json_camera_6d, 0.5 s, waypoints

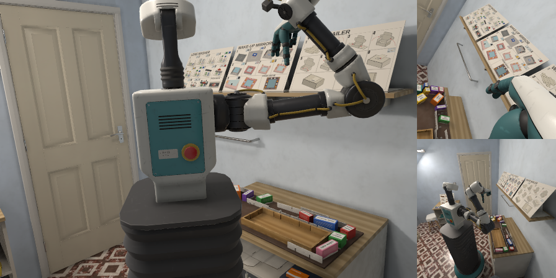R 240 -271 977, 2 87 50, -12 -49 86, 96, tips 15 -12 123, 23 106 124, 6 106 125, -10 40 66, -21 39 60. Base. Camera 699, -6 -98 -21
{"arm": {"position": [0.240, -0.271, 0.977], "rotation": [-0.992, 0.077, -0.096, -0.121, -0.492, 0.862], "gripper": 0.096, "thumb": [0.015, -0.012, 0.123], "index": [0.023, 0.106, 0.124], "middle": [0.006, 0.106, 0.125], "ring": [-0.010, 0.040, 0.066], "little": [-0.021, 0.039, 0.060]}, "base": [0.000, 0.000, 0.000]}

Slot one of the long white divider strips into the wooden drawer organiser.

{"arm": {"position": [0.230, -0.265, 1.124], "rotation": [-0.928, 0.096, -0.361, -0.372, -0.308, 0.876], "gripper": 0.096, "thumb": [0.015, -0.012, 0.123], "index": [0.023, 0.106, 0.124], "middle": [0.005, 0.106, 0.125], "ring": [-0.010, 0.040, 0.066], "little": [-0.021, 0.039, 0.061]}, "base": [0.000, 0.000, 0.000]}
